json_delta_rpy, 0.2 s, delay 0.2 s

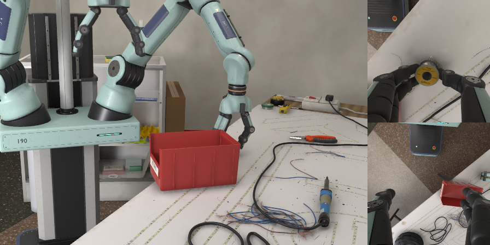R 528 74 374, 0 0 -100, 0 100 0, 152, tips 0 -90 177, 15 88 178, -15 88 178. L 495 501 44, -1 0 -100, -9 100 0, 33, tips 0 27 176, 15 -28 177, -15 -29 178. Camera 1752 -156 520, -90 34 -28, 34 94 3

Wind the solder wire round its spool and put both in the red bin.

{"right": {"position": {"x": -4.1, "y": 2.2, "z": -26.7}, "rotation": {"roll": 3.4, "pitch": -2.6, "yaw": 6.8}, "grip": 0.83, "thumb": {"thumb_x": 0.0, "thumb_y": 5.0, "thumb_z": 0.1}, "index": {"index_x": 0.0, "index_y": -6.7, "index_z": 0.2}, "middle": {"middle_x": 0.0, "middle_y": -6.7, "middle_z": 0.2}}, "left": {"position": {"x": -5.7, "y": 1.2, "z": 35.2}, "grip": 0.12}}
